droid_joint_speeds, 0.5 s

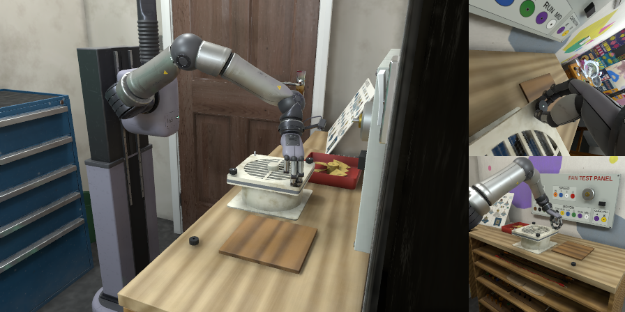R joints 126 11 26 75 -71 -70 115, 598 -195 107, 0 0 -100, 30 -95 0, 15, tips 12 25 104, 20 52 105, 5 52 105, -8 36 47. Torso joints 696. Base. Camera 777 -1035 463, -36 87 -33, 92 38 0

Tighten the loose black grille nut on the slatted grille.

[-0.67, -0.33, -0.10, -1.48, 0.60, -1.00, 0.45, 1.00, 0.004, 0.001, -0.002, 0.000, 0.000, 0.000, 0.000, 0.000, 0.000, 0.000, 0.002, 0.000, 0.000, 0.000, 0.000, 0.000]
